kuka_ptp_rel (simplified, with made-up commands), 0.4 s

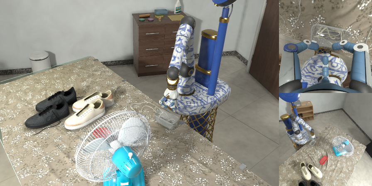R joints 4 3 33 136 -2 42 128, 321 138 135, 1 0 -100, -13 -99 0, 39, tips 0 -28 133, 24 13 133, -24 14 133. Torso joints 467. Camera 1307 1118 1154, -50 -67 -55, -80 60 0

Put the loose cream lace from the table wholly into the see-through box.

PTP_REL {A1 2.24, A2 -4.10, A3 -1.95, A4 -1.35, A5 3.32, A6 3.28, A7 -15.96}
GRIP(38.9)
